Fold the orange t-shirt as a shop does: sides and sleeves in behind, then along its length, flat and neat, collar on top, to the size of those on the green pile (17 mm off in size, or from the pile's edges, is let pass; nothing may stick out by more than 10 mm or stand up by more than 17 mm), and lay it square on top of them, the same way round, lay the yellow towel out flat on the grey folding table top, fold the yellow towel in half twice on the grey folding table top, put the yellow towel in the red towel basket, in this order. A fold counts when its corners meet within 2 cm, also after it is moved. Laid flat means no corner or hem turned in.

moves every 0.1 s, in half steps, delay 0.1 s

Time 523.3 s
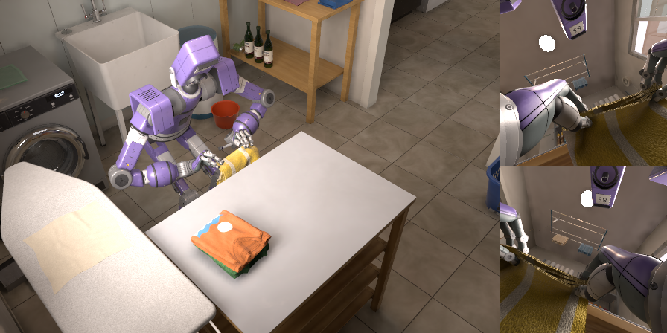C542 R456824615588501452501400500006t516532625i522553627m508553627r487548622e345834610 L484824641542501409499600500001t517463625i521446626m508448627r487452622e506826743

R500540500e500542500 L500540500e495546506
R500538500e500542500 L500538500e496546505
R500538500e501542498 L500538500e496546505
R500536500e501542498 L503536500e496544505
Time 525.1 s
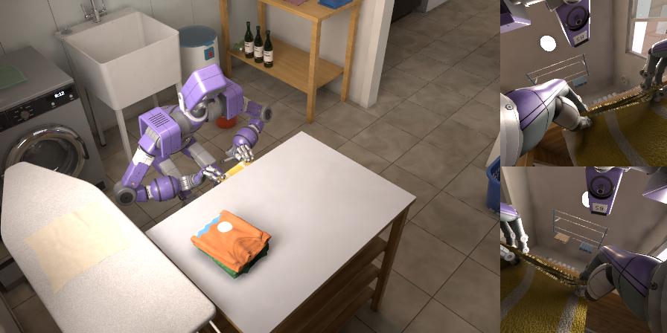C542 R456845615588500452500400500006t516532625i522553627m508553627r487548622e345859610 L484845642542500409500600500001t517463625i521446626m508448627r487452622e502854748

R520500472 L520502472500494500500
R525502466 L523502465500492500500
R524502468 L522500467500492500500
R523502469 L521500468500492500500
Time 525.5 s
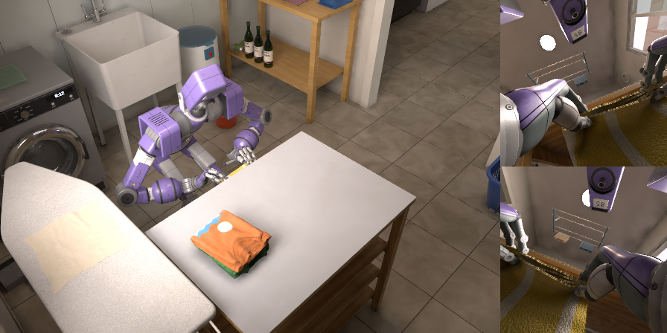C542 R459845610588500452500400500006t516532625i522553627m508553627r487548622e347860608 L487845637546500411500600500001t517463625i521446626m508448627r487452622e501857744

R524500468 L523502469500492500500
R524500468 L523502469500494500500
R524502468 L524502468501494498500
R524502468 L522500467501492498500
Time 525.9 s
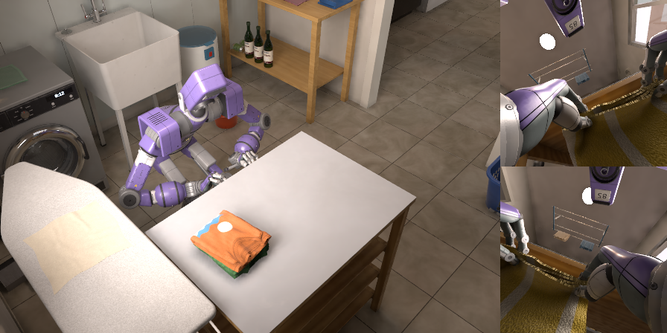C542 R465845603588500452500400500006t516532625i522553627m508553627r487548622e351861605 L492845630551500414500600499001t517463625i521446626m508448627r487452622e500861739

R523502469 L521500468502492501500
R522500467501500498500 L521502468500492500500
R524500468 L522502467500492500500
R524502468 L524500468500494500500
